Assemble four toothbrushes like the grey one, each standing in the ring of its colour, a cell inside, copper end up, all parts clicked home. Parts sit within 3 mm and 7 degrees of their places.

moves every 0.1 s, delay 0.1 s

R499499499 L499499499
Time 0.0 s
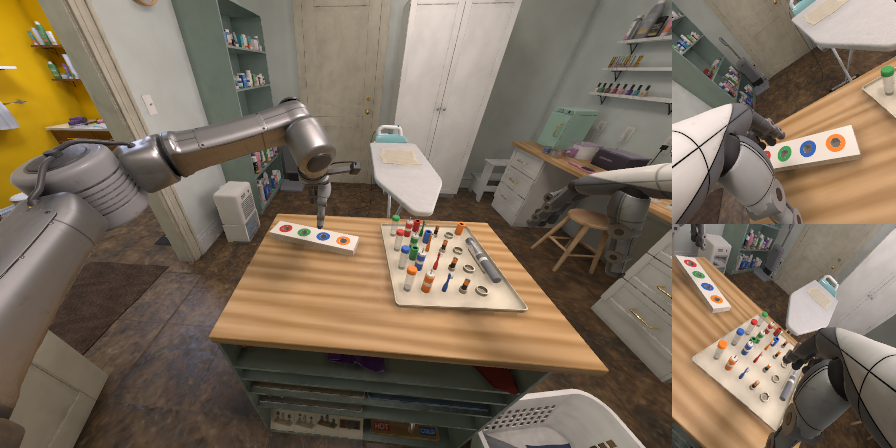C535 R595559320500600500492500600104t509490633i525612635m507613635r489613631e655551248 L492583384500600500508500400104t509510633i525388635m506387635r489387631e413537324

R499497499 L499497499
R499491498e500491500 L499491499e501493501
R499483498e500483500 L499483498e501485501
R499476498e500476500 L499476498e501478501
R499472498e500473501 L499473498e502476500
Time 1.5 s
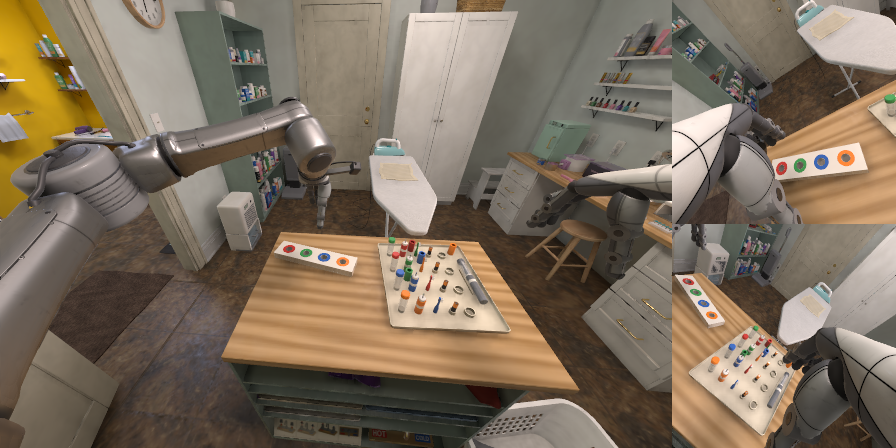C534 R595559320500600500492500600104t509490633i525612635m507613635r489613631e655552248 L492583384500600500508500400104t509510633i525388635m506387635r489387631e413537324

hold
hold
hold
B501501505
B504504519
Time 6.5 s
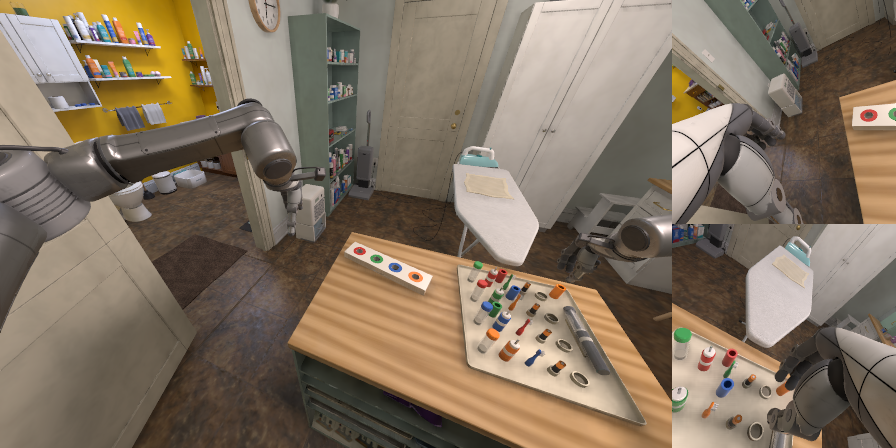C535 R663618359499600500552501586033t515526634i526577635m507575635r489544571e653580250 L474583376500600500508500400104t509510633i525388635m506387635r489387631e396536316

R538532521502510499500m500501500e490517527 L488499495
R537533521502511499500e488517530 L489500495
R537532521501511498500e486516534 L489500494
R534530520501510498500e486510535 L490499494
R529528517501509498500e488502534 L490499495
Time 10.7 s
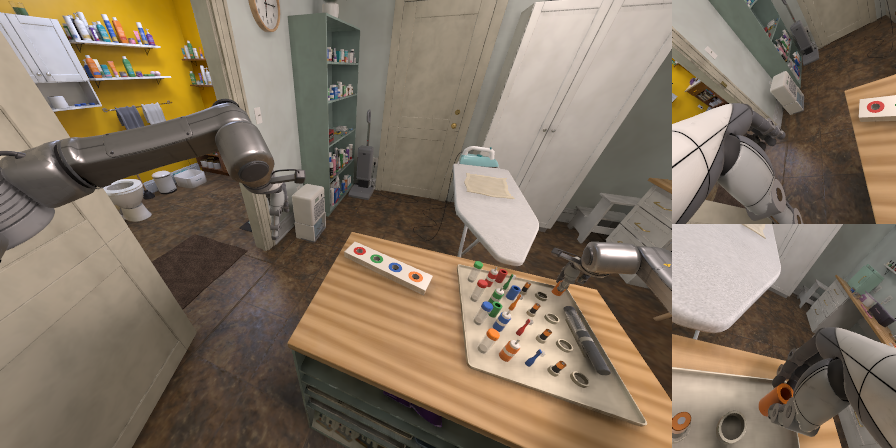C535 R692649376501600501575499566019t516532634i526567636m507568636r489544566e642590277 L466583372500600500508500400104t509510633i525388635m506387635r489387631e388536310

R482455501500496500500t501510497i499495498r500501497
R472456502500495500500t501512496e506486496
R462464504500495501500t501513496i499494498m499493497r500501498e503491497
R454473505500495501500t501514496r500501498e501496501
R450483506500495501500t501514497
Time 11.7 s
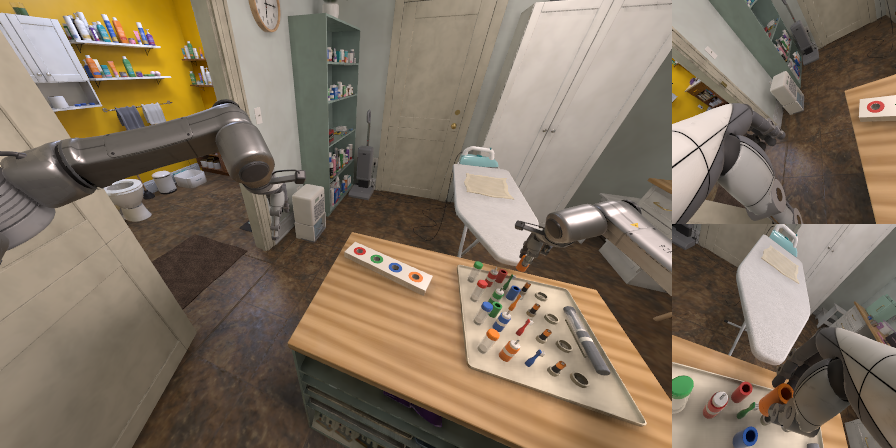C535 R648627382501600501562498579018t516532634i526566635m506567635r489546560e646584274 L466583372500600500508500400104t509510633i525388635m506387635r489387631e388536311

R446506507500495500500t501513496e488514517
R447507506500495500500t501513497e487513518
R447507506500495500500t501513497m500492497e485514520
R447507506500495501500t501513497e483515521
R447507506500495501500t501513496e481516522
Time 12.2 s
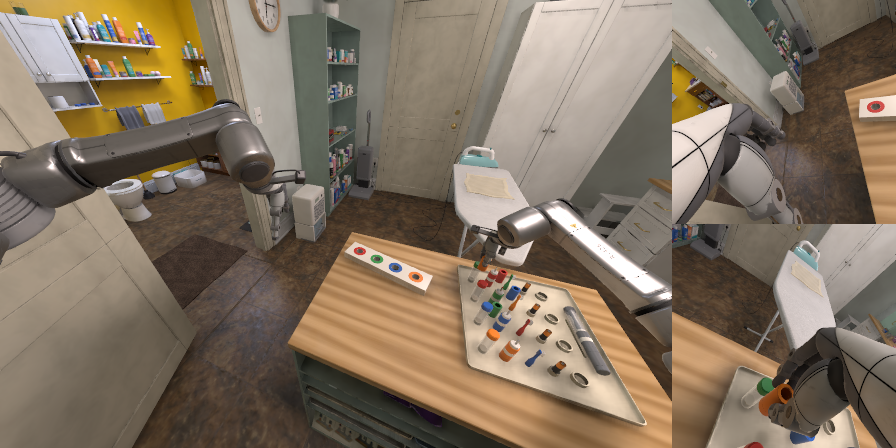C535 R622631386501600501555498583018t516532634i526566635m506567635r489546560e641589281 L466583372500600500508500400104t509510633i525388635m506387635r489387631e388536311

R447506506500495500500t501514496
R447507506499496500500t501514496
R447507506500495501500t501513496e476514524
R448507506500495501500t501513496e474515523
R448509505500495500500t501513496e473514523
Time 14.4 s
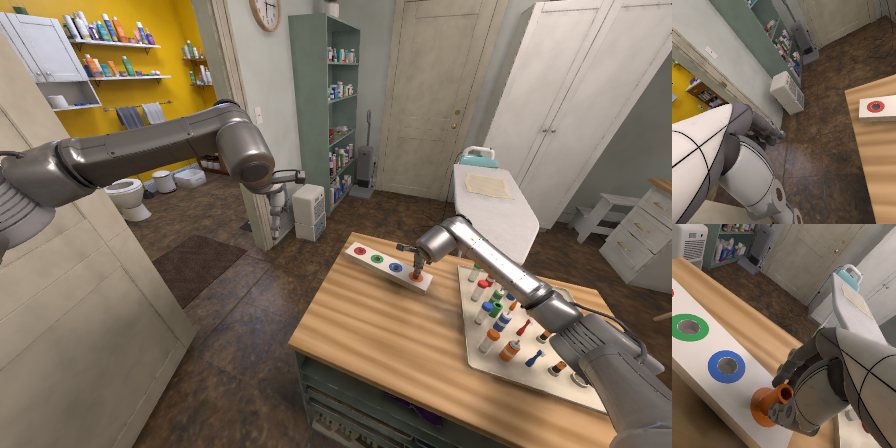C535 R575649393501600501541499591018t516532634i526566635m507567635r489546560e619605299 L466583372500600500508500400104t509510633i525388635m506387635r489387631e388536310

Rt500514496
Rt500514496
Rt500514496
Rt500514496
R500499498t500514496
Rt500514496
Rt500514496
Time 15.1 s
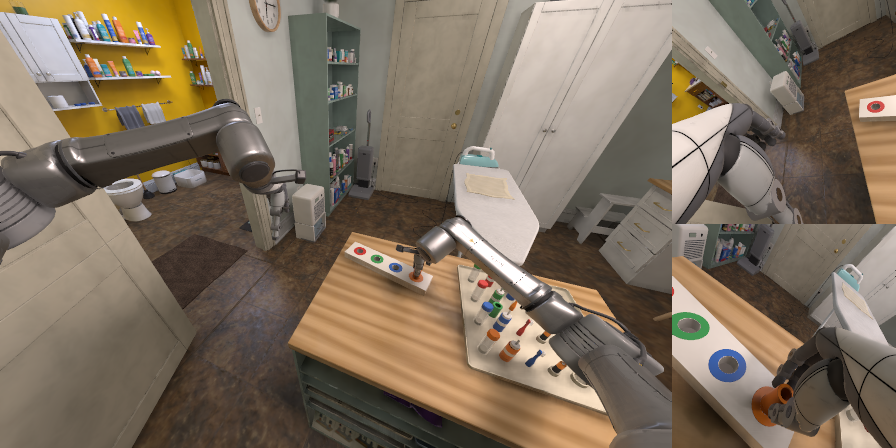C535 R575650393501600501541498591018t516532634i526566635m507567635r489546560e619606299 L466583372500600500508500400104t509510633i525388635m506387635r489387631e388536310

Rt500514496
Rt500514496
Rt500514496
R499502499t500514496
R499508499t500514496i499495499
R500510498t500514496
R500507498t500514496
Rt500513496
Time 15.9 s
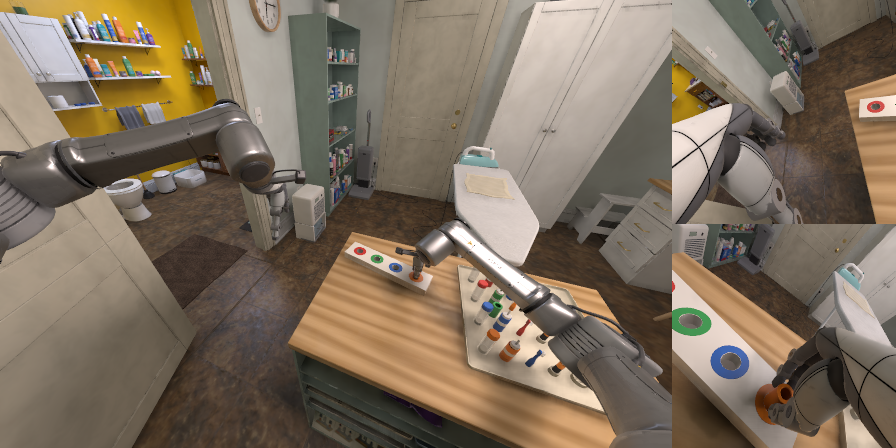C535 R575653393501600501541499591018t516532634i526566636m507567635r489546560e619607298 L466583372500600500508500400104t509510633i525388635m506387635r489387631e388536310

R499500499t500513496
Rt500513496
Rt500513496
Rt500513496
Rt500507498i500497499m500496498
Rt500500501i500500501m500499500
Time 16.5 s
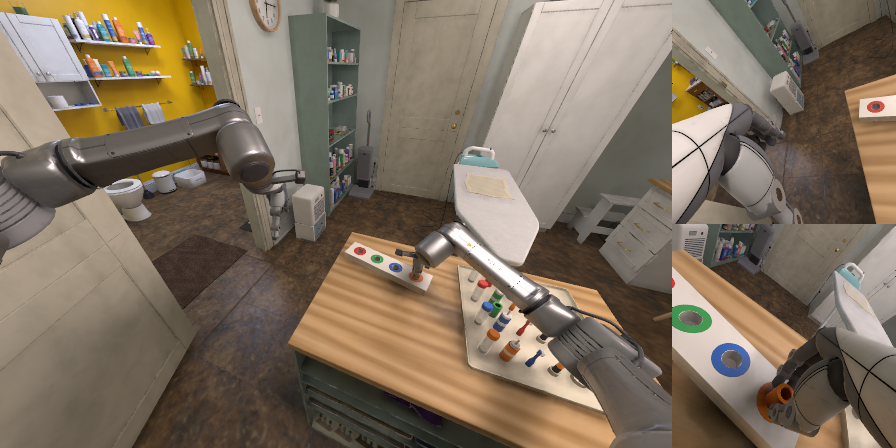C535 R575654393501600501541498591018t516532634i526566636m507567635r489546560e619607298 L466583372500600500508500400104t509510633i525388635m506387635r489387631e388536311

Rt500499500i500501500m500501500
hold
Rt500500499i500502499m500501500
R500499499t500499500m500502500
R500498499t499496500i500505500m500506500
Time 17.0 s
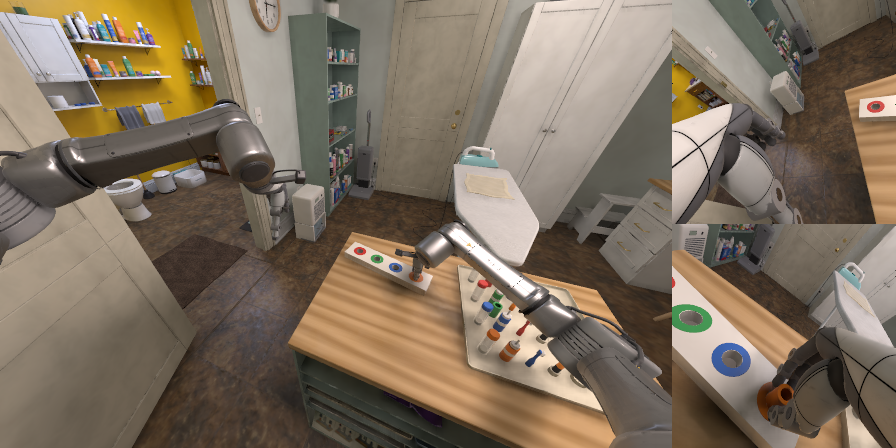C535 R575654393501600501541499591022t515530634i526568635m507569635r489546560e619607298 L466583372500600500508500400104t509510633i525388635m506387635r489387631e388536311

R500496499t499493500i500508500m500508500r500498505e497502501
R500490499t499495500m500506500r500499506e498500502
R500481498t500498500r500499507e501494504
R510474496500503500500t500501500r500499506e506489503
R525474493500508500500e512488497
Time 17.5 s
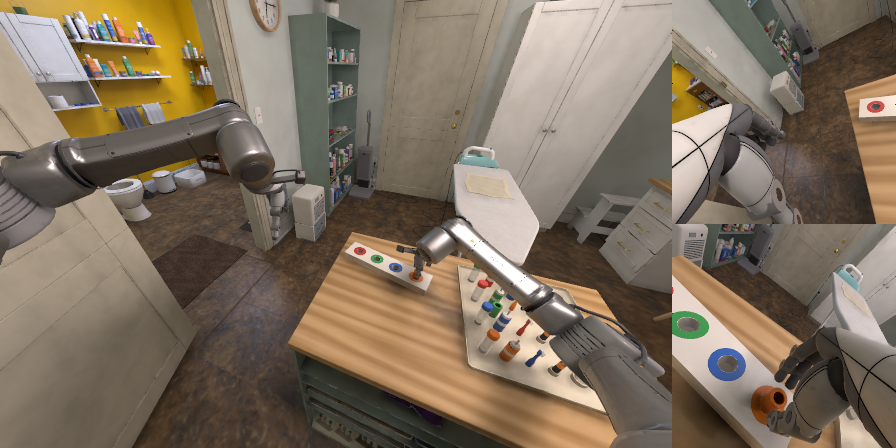C535 R576648392501600502541498591036t514524634i526576635m507577635r489545567e619606298 L466583372500600500508500400104t509510633i525388635m506387635r489387631e388536310

R539480490500512500500r500499503e515489492
R546486488500514500500e517490488
R549490487499514500500e517491486
R550492487499514500500e516491487
R550492488500515499500e516491486
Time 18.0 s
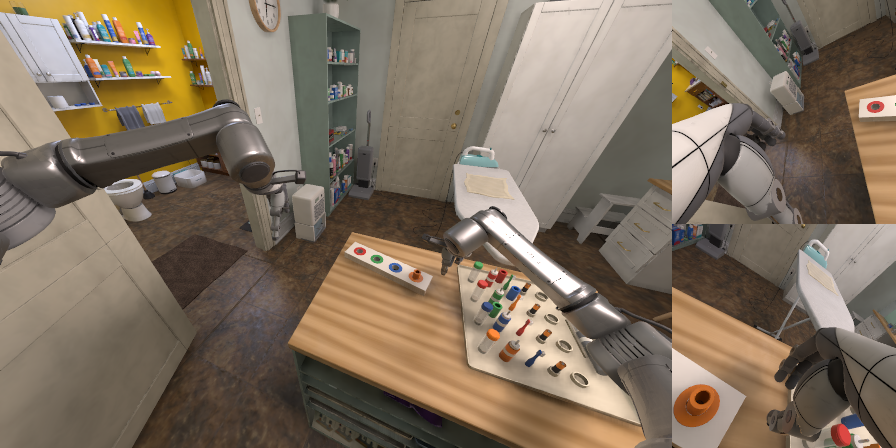C535 R598641387500600501561499580035t514525634i526576635m507577635r489543571e628601292 L466583372500600500508500400104t509510633i525388635m506387635r489387631e388536311

R549492488500514499500e514491487
R549491488500514500500e516483488
R549491487500514500500e517477490
R549491487500514499500
R548492487500514499500
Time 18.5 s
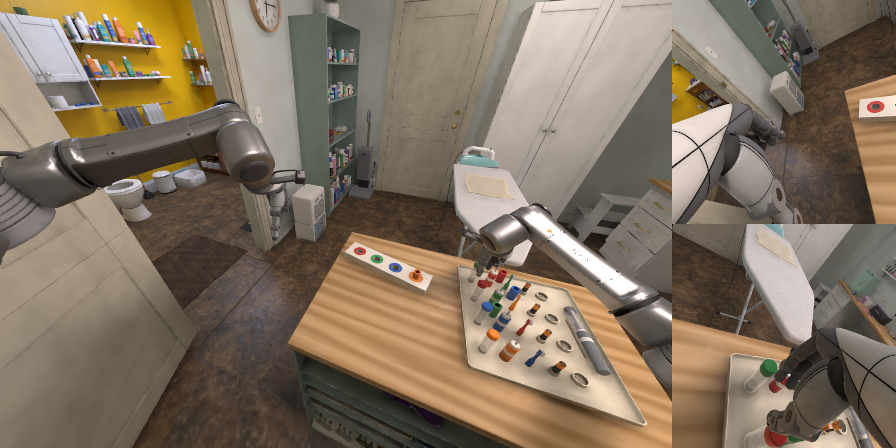C535 R628636380501600501581499559035t514525634i526576635m507577635r489543571e640590282 L466583372500600500508500400104t509510633i525388635m506387635r489387631e388536311

R548493488500514499500
R549496487500515500500e506494492
R542506489500514500500e502500496
R530520492500513499500
R516528495500512499500e495505507
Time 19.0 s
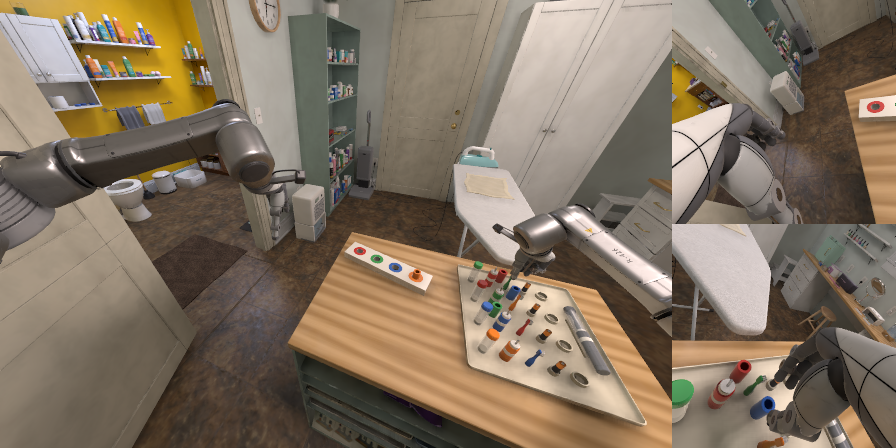C535 R651639375501600501593499536035t514525634i526576635m507577635r489543571e643588278 L466583372500600500508500400104t509510633i525388635m506387635r489387631e388536311

R505527497500511499500e493506510
R500517498500508499500
R498507499
hold
hold
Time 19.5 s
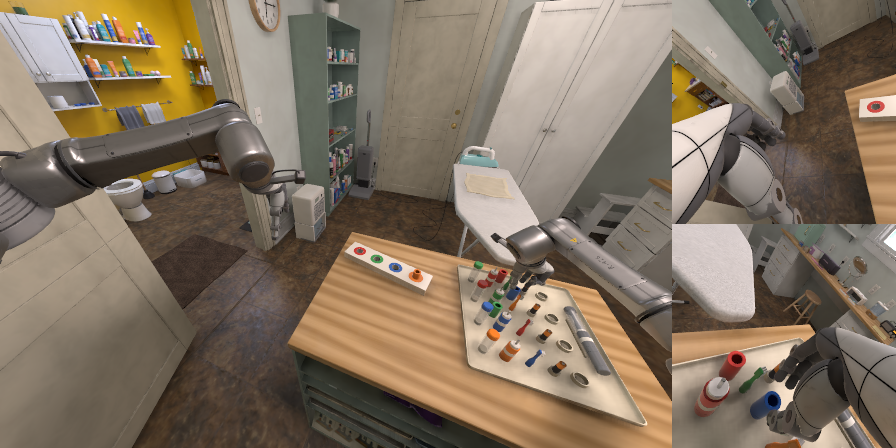C535 R653647374501600500597499525035t514525634i526576635m507577635r489543571e641589280 L466583372500600500508500400104t509510633i525388635m506387635r489387631e388536310

hold
R500510499e497501505
R500520500e496502506
R500516500e497501506
hold
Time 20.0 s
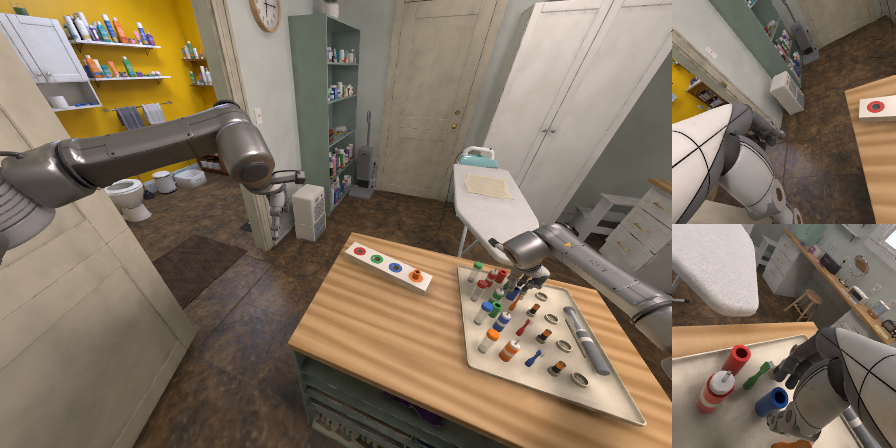C535 R653653375501600500597499525035t514525634i526576635m507577635r489543571e640590281 L466583372500600500508500400104t509510633i525388635m506387635r489387631e388536311

hold
hold
hold
hold
Rt500503500i500497500m500496500
Rt501506500i500493500m500493500
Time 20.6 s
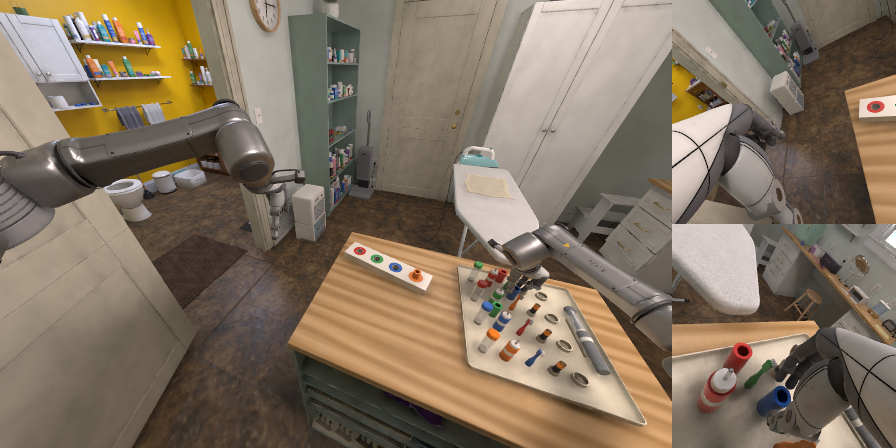C535 R653653375501600500597499525035t514525634i526576635m507577635r489543571e641589281 L466583372500600500508500400104t509510633i525388635m506387635r489387631e388536311

Rt501509500i500490500m500490500
Rt502511500i500489500m500489500
Rt500503499i499499499m500498499
Rt500507498i499499499m500497498r500500498
Rt501513495i499498498m500495496r500500497
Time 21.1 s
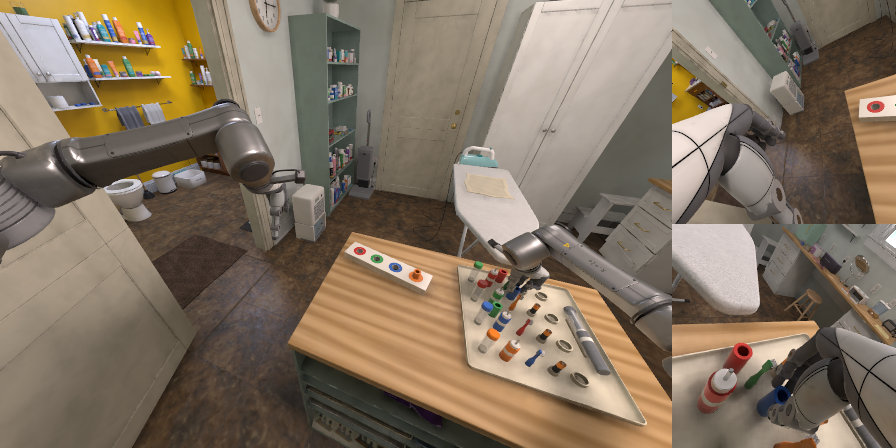C535 R653653375501600500597499525019t515531635i526566636m507568636r489543571e641589281 L466583372500600500508500400104t509510633i525388635m506387635r489387631e388536311

Rt501513496i499496499r500500497
R499494499t501512496i499494498m500492497r500500497
R499485498t500511497r500500497
R499473499500498500500t500509498i500495499m499493498r500500497
R499461499500494500500t500507498i500497499m499494498r500500497
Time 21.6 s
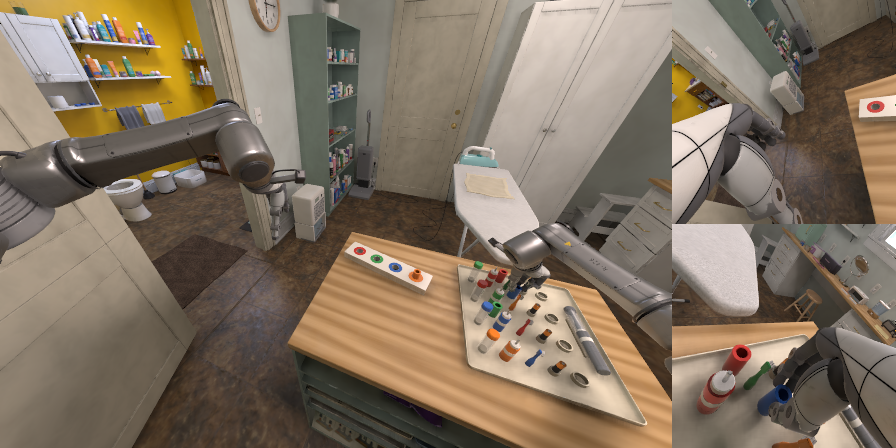C535 R653651374501600500597499525018t516534633i525567635m507569635r489544567e641588281 L466583372500600500508500400104t509510633i525388635m506387635r489387631e388536310

R490459501500491500500t500508498r500501497
R476464506500489500500t500509498r500501497e500490506
R462476511500489500500t500511498i499496500m500494498e494500512
R452489514500489500500t500512497i499496499m500493497r500501498e489506518
R448497516500489500500t500513496i499495499e486510521
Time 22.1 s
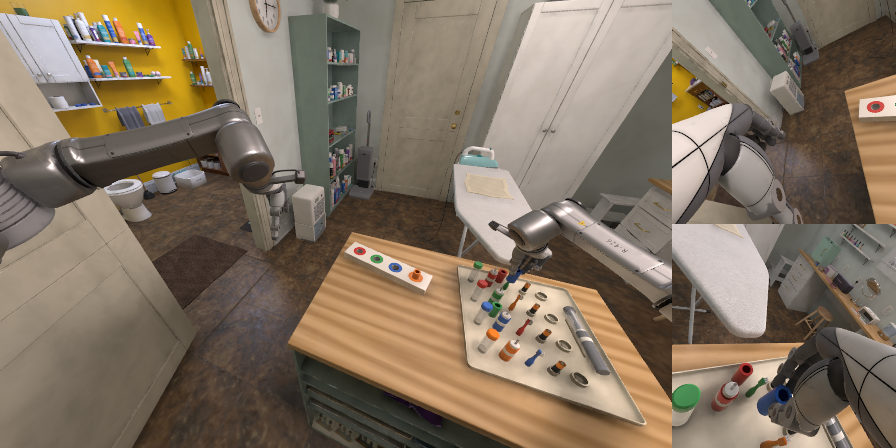C535 R644634378502600501592498540019t516533634i526567635m506568635r489545562e643581281 L466583372500600500508500400104t509510633i525388635m506387635r489387631e388536311

R448500515500489500500t500514496i499494498m500491497r500501499e483513523
R449502514500489501500t500513496r500502499
R449502514500489501500t500513496
R448501515500489500500t500513497
R447501515500489500500t500513497
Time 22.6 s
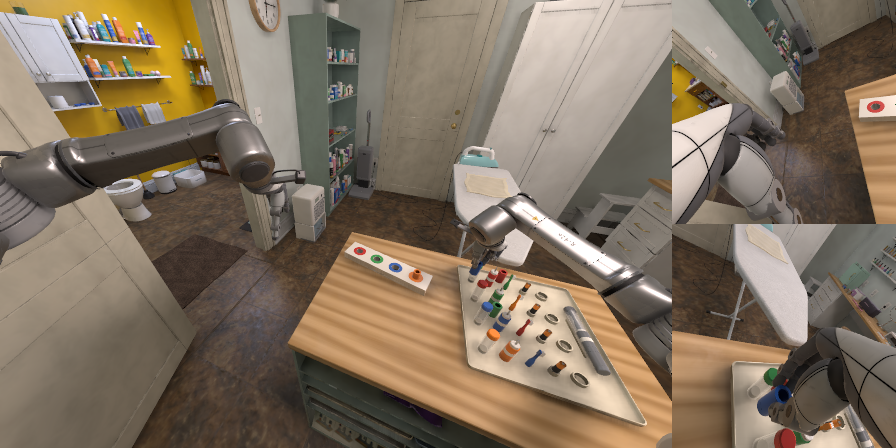C535 R617634386501600501582498558018t516533634i525567635m507568635r489547560e636586292 L466583372500600500508500400104t509510633i525388635m506387635r489387631e388536310

R448501515500489500500t500513496e475512525
R449501515500489501500t500514496m500492497
R448502514500489501500t500514496
R449501514501490500500t500514496e475498526
R448502515501489500500t500514496e473497526
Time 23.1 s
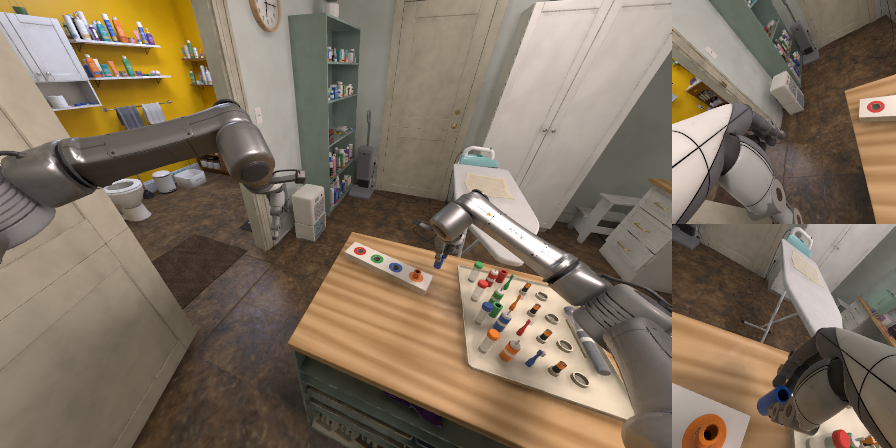C535 R590636395501600500568499573018t516533634i525567635m507568635r489547560e624590304 L466583372500600500508500400104t509510633i525388635m506387635r489387631e388536310

R449502515501489500500t500514496
R452506513500489501500t499514496
R458511511500490501500t499514496i500495499
R470514508501491501500t499514496
R483517504501492500500t499514496
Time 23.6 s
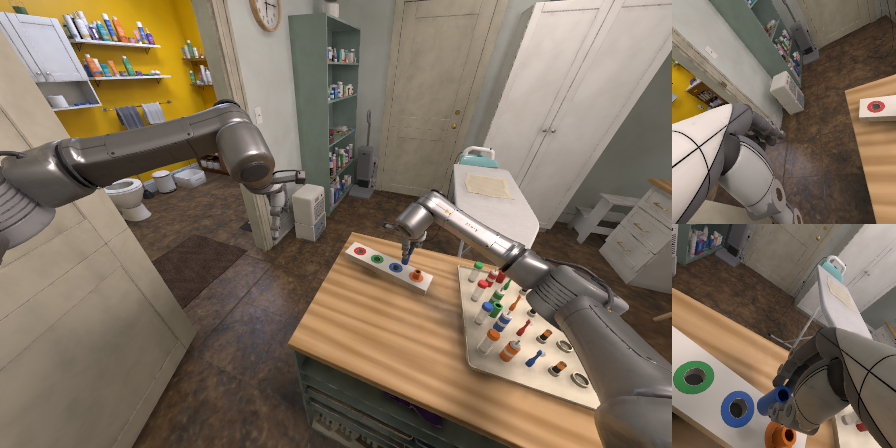C535 R564639403501600500553499585018t516533634i525567635m507568636r489547560e610591315 L466583372500600500508500400104t509510633i525388635m506387635r489387631e388536310

R493513501501495500500t499514496
R499506499t499514496
Rt499514496
Rt499514496
Rt499514496
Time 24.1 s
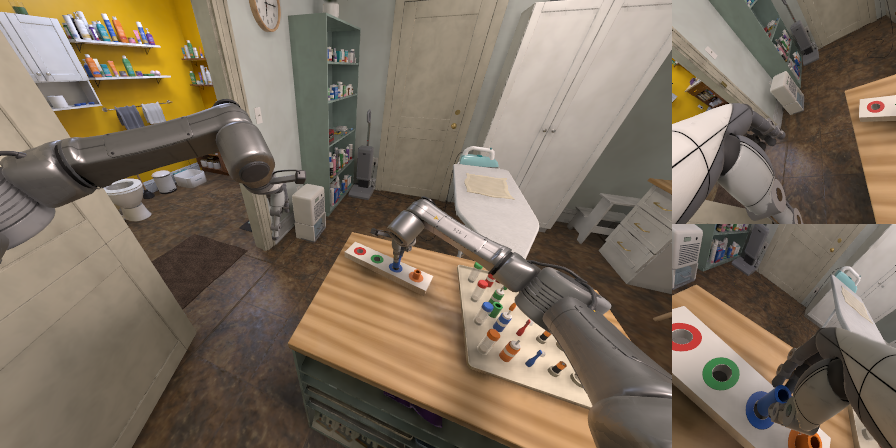C535 R559645404501600501546498589018t516533634i526566635m507568636r489547560e608593316 L466583372500600500508500400104t509510633i525388635m506387635r489387631e388536310

R500500498t499514496
R500501498t499514496
R500502498t499514496
R500504499t499514496
R500505499t499514496e495507500
R500505499t499514496
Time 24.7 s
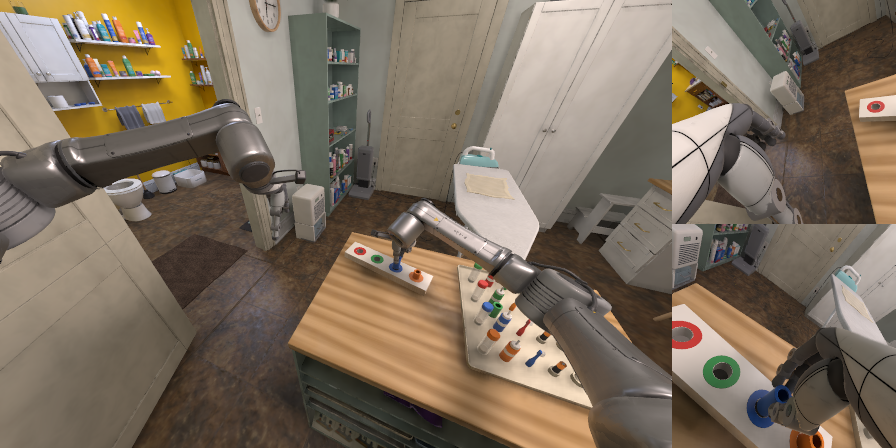C535 R559646404501600501546498589018t516533634i526566635m507568636r489547560e608594316 L466583372500600500508500400104t509510633i525388635m506387635r489387631e388536310

R499504498t499514496
R499502498t499514496
Rt499514496
Rt499514496
Rt499514496i499496499
R499502499t499514496
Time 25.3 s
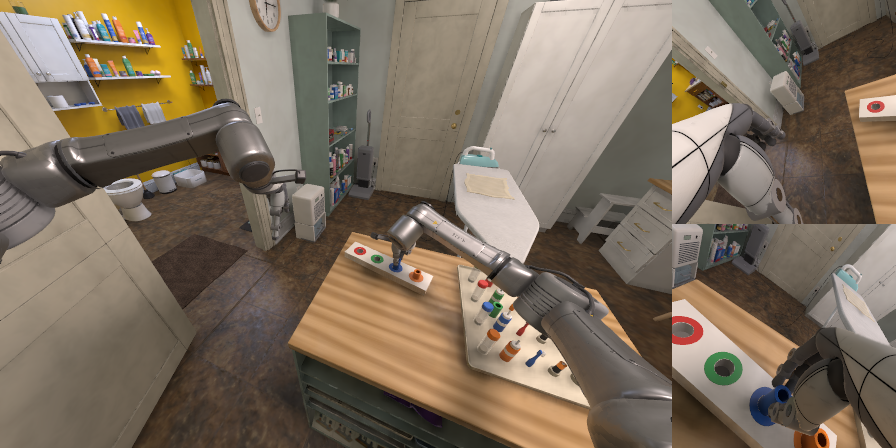C535 R559648404501600501546498589018t516533634i526566635m507568636r489547560e607595315 L466583372500600500508500400104t509510633i525388635m506387635r489387631e388536310

R499508499t499514496
R499510499t499514496
R500507499t499514496
Rt499514496e498497503
R500500498t499514496
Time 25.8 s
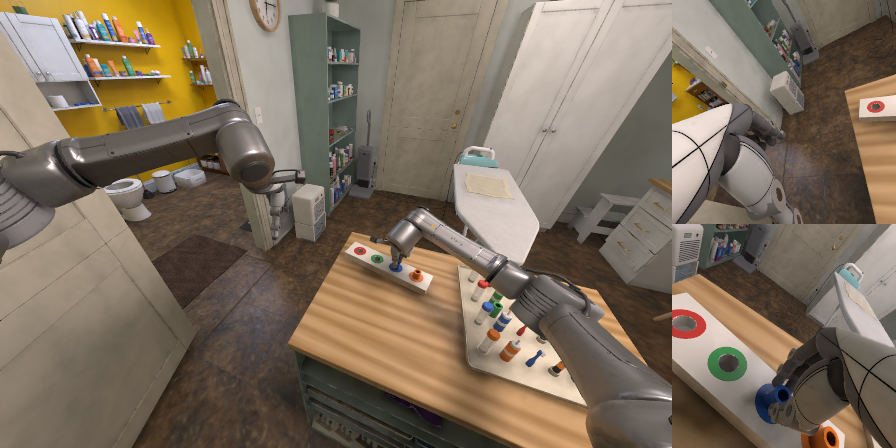C535 R559652404501600501546498589018t516533634i526567635m507568636r489547560e607597315 L466583372500600500508500400104t509510633i525388635m506387635r489387631e388536310

Rt499514496
Rt499514496
Rt499514496
R499499499t499507498i500498499m500496498
R499498499t500501500i500500501m500499500
Rt500499500i500501500m500501500
R500499499
Rt500499500i500501500m500501500
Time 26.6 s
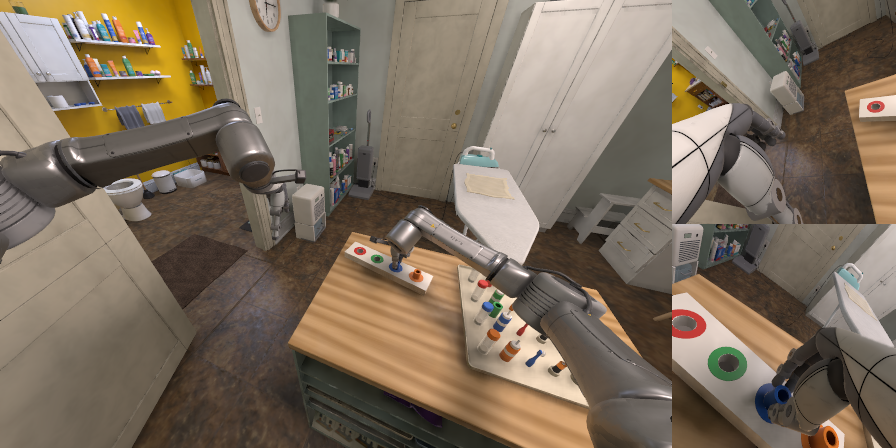C535 R559652404501600501546498589021t515532634i526568636m507570636r489547560e607596315 L466583372500600500508500400104t509510633i525388635m506387635r489387631e388536310

Ri500502500m500501500
R500498499t499495500i500505500m500505500
R500497499t499493500i500507500m500507500r500498505
R501491498t499495500m500505500
R504483496r500499506
R513479490500504500500r500499506
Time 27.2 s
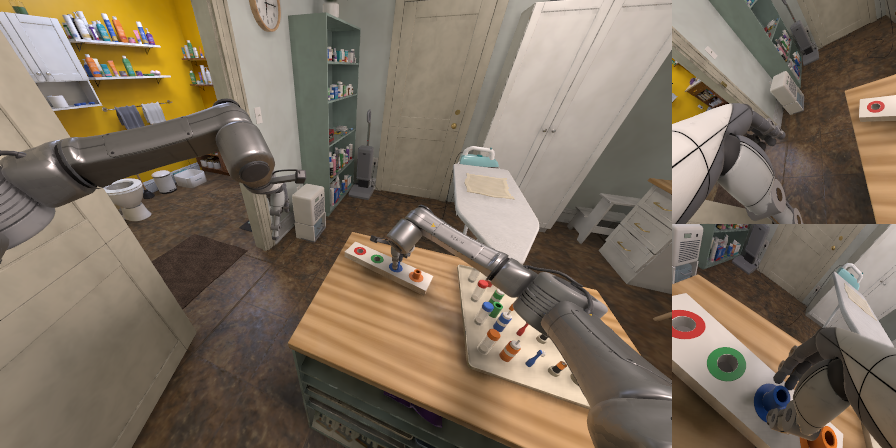C535 R559651404501600501546498589034t514525634i526575636m507576636r489545564e608595315 L466583372500600500508500400104t509510633i525388635m506387635r489387631e388536310

R527481481500511500500i499501500r500499505
R537485474499516500500r500498504
R541488472499517500500
R542488472499518500500
R542489471499519500500e524484485
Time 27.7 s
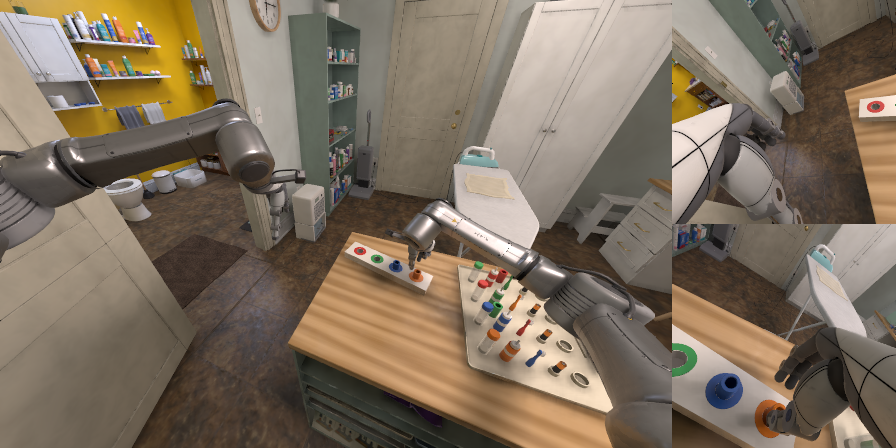C535 R574642394501600502563498578035t514525634i525576636m507576636r489543571e619590309 L466583372500600500508500400104t509510633i525388635m506387635r489387631e388536310

R541489471499519500500e523480486
R542488472499518499500e522477486
R542488471499518499500e521480484
R542488471499519500500e520483482
R543490471499519500500e519478483
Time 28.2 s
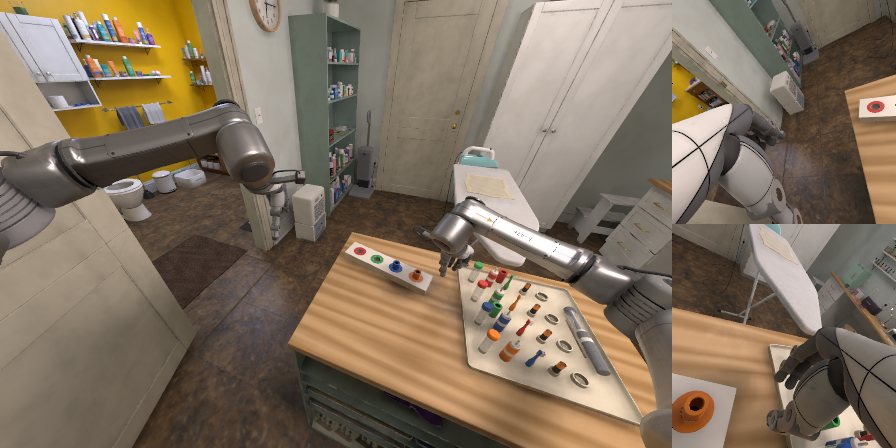C535 R598636378501600501587498550035t514525634i525576636m507576636r489543571e635578297 L466583372500600500508500400104t509510633i525388635m506387635r489387631e388536310

R543491471499519500500e518478482
R542495471499519500500
R542502471499518499500
R537513475499518499500
R528523481500517500500
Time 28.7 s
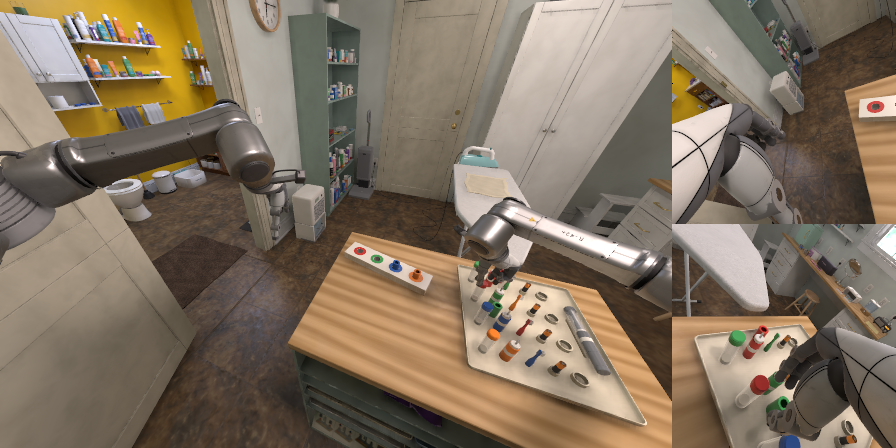C535 R619634365501600501598499521035t514525634i525576636m507576636r489543571e642571288 L466583372500600500508500400104t509510633i525388635m506387635r489387631e388536311

R518527487500516500500
R509525493499514499500
R502518496499510499500
hold
R499500498
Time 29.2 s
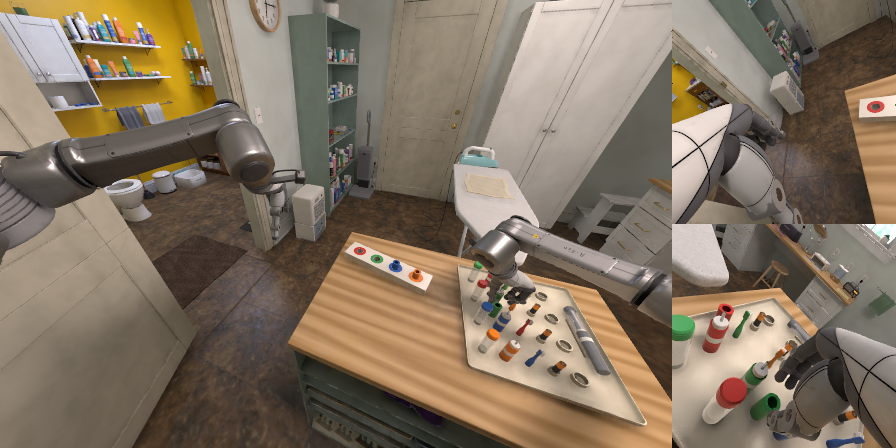C535 R628647359501600500600499495035t514525634i525576636m507576636r489543571e642576286 L466583372500600500508500400104t509510633i525388635m506387635r489387631e388536310

hold
hold
R500508500
R500516500
R500517499
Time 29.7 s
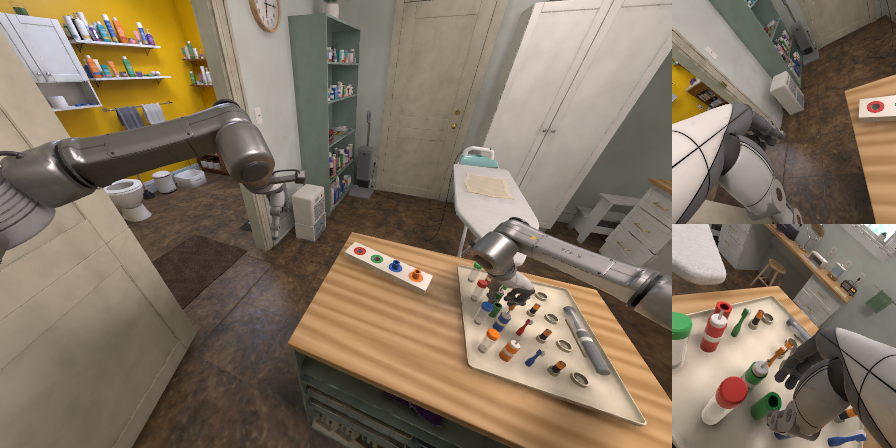C535 R628648359502600500600498494035t514525634i525576636m507576636r489543571e642577286 L466583372500600500508500400104t509510633i525388635m506387635r489387631e388536311

R499514498
R498507498
R499501499
hold
hold
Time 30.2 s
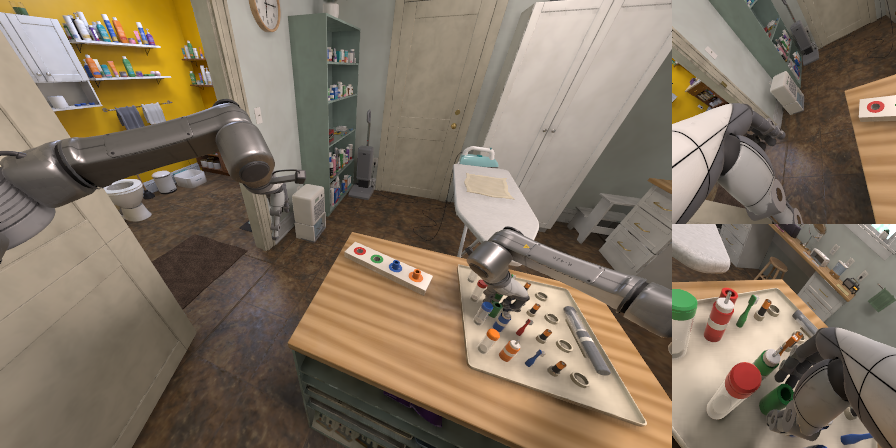C535 R628655359502600500600498494035t514525634i525576636m507576636r489543571e641580287 L466583372500600500508500400104t509510633i525388635m506387635r489387631e388536311

Rt500503500i500497500m500497500
Rt501506500i500493500m500494500
Rt501509500i500490500m500490500
Rt502510500i500493500m500494500
Rt501504500i500493500m500494500
Rt500503499i500498499m500497498
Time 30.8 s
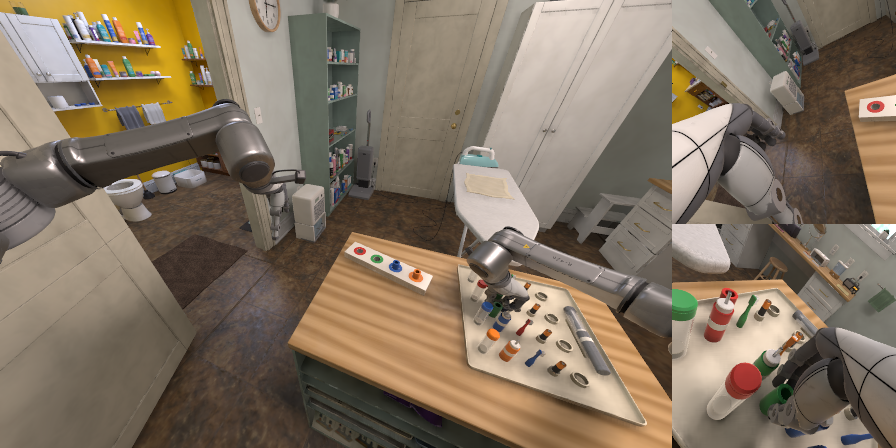C535 R628655359502600500600498494020t515532635i525567636m507569637r489543571e641580287 L466583372500600500508500400104t509510633i525388635m506387635r489387631e388536311

Rt501508497i500496498m499494497r500501498
Rt501515495i499495497m499493496r500500497
R499497498t501513496i499495498r500500497
R499490498t501510497i499496499m500495498r500500497
R499480499t500509497m500494498r500500497
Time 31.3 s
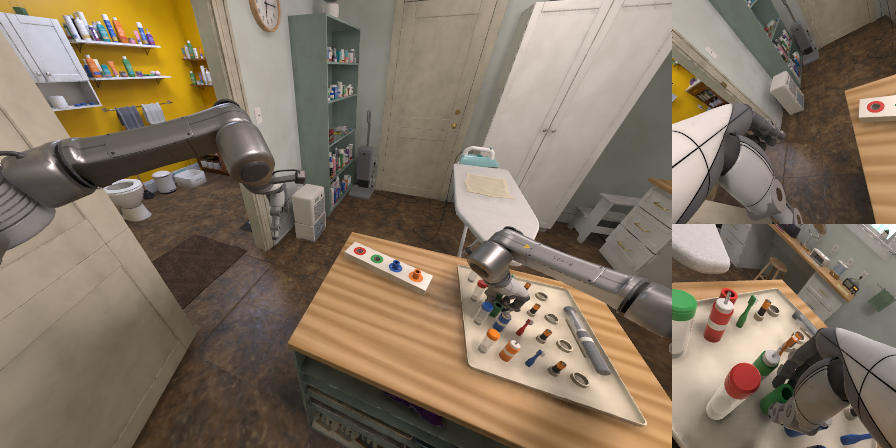C535 R628654358502600500600498494018t516533634i525566635m506568635r489543568e641579286 L466583372500600500508500400104t509510633i525388635m506387635r489387631e388536310

R496468501500495500500t500509497r500500497
R493459503500489500500t500509498r500501497e506481497
R488454506500486500500t500510498r500501497
R482454510500486500500t500511497r500501497
R473460517500486500500t501513497i499495499m500493498r500501497
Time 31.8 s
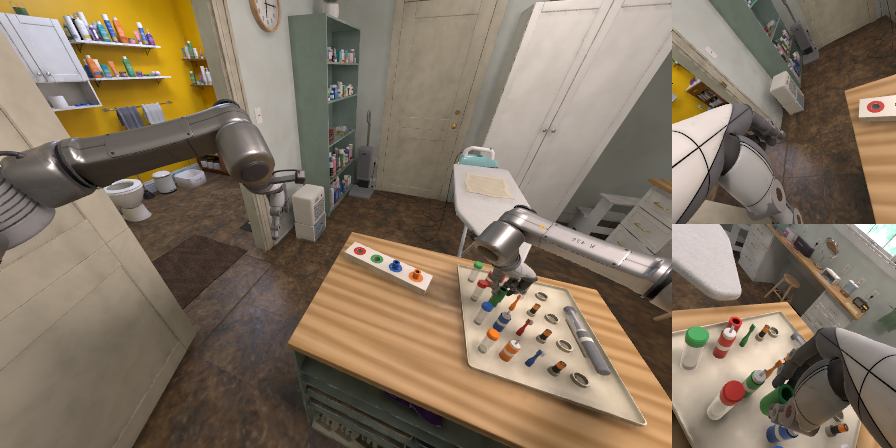C535 R625635361502600500599498510018t516532634i525566635m507568635r489545563e644571285 L466583372500600500508500400104t509510633i525388635m506387635r489387631e388536311

R466469522500485500500t501514496m500493497
R460480525500485500500t500509498i500496499m500494498r500501499
R457488527500485501500t500509498r500501499e480500530
R456497528500486501500t500509498e478501531
R457502527501486500500t500511497i499496499
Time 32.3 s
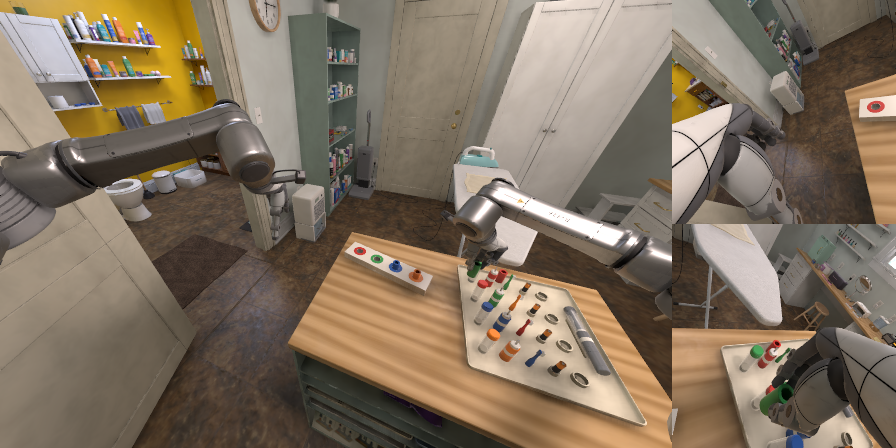C535 R605624374501600500593499536018t516532634i526566635m507568636r489546560e638567296 L466583372500600500508500400104t509510633i525388635m506387635r489387631e388536310

R456507527501485500500t500512496
R457509527501485500500t501514496i499495498m500493497
R457511527501485500500t500514496i499494498m500492497
R457512527501485500500t500513496
R456513527501486501500t500513496m499492497
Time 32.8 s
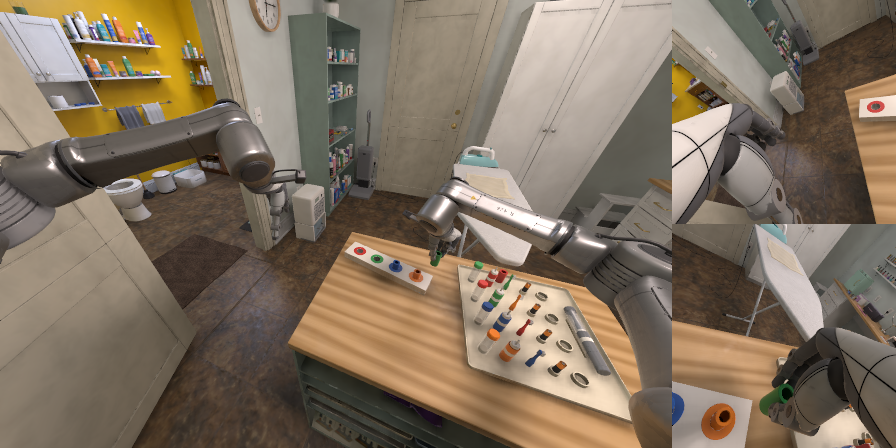C535 R583628390502600500580498560018t516533634i526566635m507568636r489546560e625571310 L466583372500600500508500400104t509510633i525388635m506387635r489387631e388536310

R457513527501486501500t500513496
R457513527501485500500t500513496
R458514527501485500500t500513496e466513519
R458513527501485501500t500513496e465514517
R458514526501485501500t500513496
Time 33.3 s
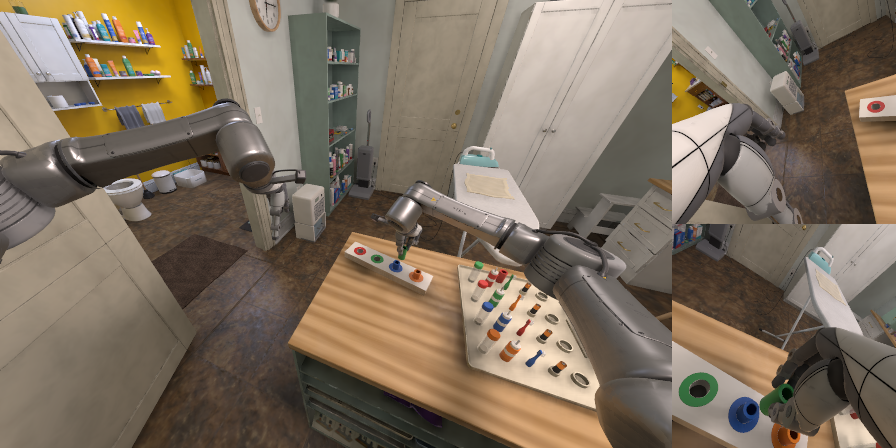C535 R560636405502600500561499580018t516533634i526566635m507568636r489546560e608577322 L466583372500600500508500400104t509510633i525388635m506387635r489387631e388536310

R463515523502486501500t500513496
R469516519502487501500t500513496
R480517512501489500500t500513496
R489516506501491500500t500513496
R497510502501495501500t500513496
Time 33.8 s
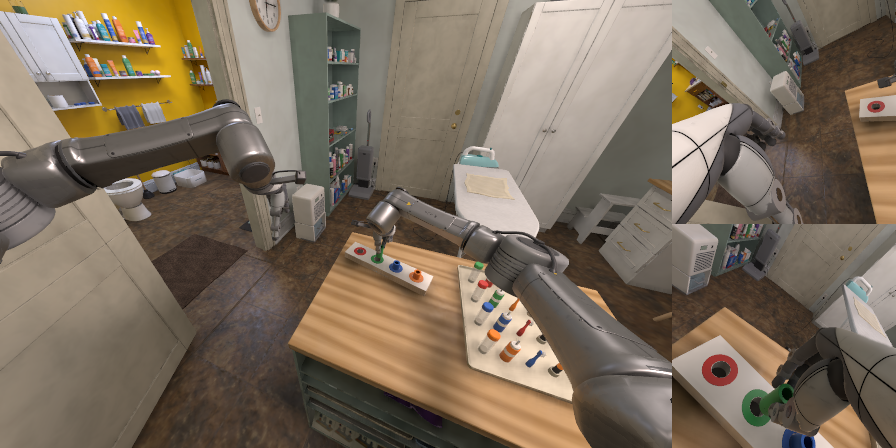C535 R544645416502600500540499592018t516533634i526566635m507568636r489546560e594581328 L466583372500600500508500400104t509510633i525388635m506387635r489387631e389536310

R500504499t500513496
Rt500511497i499495498m500493497
Rt499509498i499497499m500494498
Rt499509498
R500501499t500509498
